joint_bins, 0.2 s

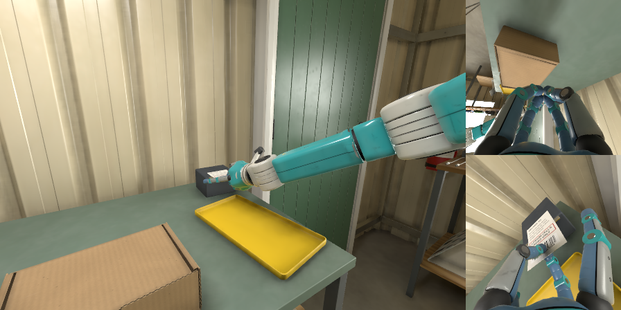R joints 53 49 -74 63 -16 -27 -73, 708 -398 87, 93 -7 -36, -36 2 -93, 0, tips 0 -3 122, 77 0 122, 0 4 122, -81 0 120. L joints 58 49 -53 103 80 -63 -52, 499 111 185, 23 -53 -82, 42 81 -41, 4, tips 0 9 124, 9 0 124, 0 -9 123, -9 0 123. Torso joints 537. Base. Head -33 15. Camera 155 -51 331, 81 -53 -25, -54 -84 0

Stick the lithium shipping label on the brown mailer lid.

126 150 126 170 138 108 122 0 128 128 128 128 128 128 128 128 128 128 128 128 128 128 128 129 128 128 129 8 128 128 128 128 128 128 128 128 128 128 128 128 128 128 128 128 128 128
